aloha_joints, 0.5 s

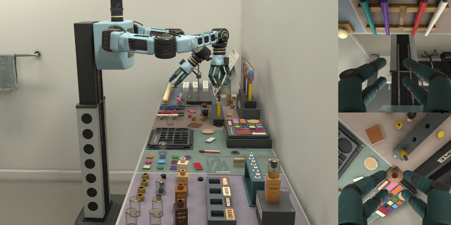R joints 85 31 -80 75 81 -97 -1, 566 -168 1039, 2 -5 -100, 71 70 -2, 25, tips 19 -20 131, 19 21 131, -19 19 131, -19 -20 131. L joints 82 25 -95 88 122 -101 155, 334 73 998, -70 0 -72, 0 -100 0, 26, tips 19 21 131, 19 -21 131, -19 -22 131, -19 22 131. Torso joints 761. Base. Camera 463 -2065 1424, -7 96 -27, 100 7 -2
[1.424, 0.441, -1.663, 1.542, 2.130, -1.762, 2.698, 0.23, 0.019, 0.021, 0.131, 0.019, -0.021, 0.131, -0.019, -0.022, 0.131, -0.019, 0.022, 0.131, 1.483, 0.534, -1.398, 1.317, 1.415, -1.688, -0.014, 0.22, 0.019, -0.020, 0.131, 0.019, 0.021, 0.131, -0.019, 0.019, 0.131, -0.019, -0.020, 0.131, 0.761, 0.000, 0.000, 0.000]

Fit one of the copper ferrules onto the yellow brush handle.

[1.424, 0.442, -1.663, 1.544, 2.130, -1.761, 2.700, 0.24, 0.019, 0.021, 0.131, 0.019, -0.021, 0.131, -0.019, -0.022, 0.131, -0.019, 0.022, 0.131, 1.483, 0.536, -1.397, 1.319, 1.415, -1.689, -0.013, 0.20, 0.019, -0.019, 0.131, 0.019, 0.020, 0.131, -0.019, 0.019, 0.130, -0.019, -0.019, 0.130, 0.761, 0.014, 0.027, 0.000]
